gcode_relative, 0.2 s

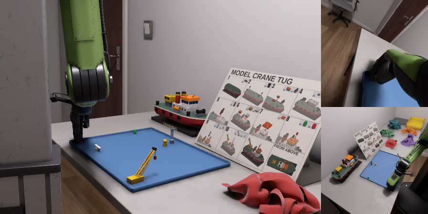R 422 -191 28, 1 0 -100, 100 -9 1, 2, tips 16 38 125, 24 54 126, 7 56 126, -10 40 66. Base. Camera -773 -133 397, 94 -27 -22, -28 -96 2

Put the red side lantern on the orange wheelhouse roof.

G91 G1 X-2.1 Y-0.2 Z0.4 A0.0 B0.0 C0.0 S0.0
M100 (thumb) 0.3 4.3 -1.9
M100 (index) -0.3 -1.2 -0.6
M100 (middle) -0.8 -1.4 -1.5
M100 (ring) 0.0 -0.6 -2.0
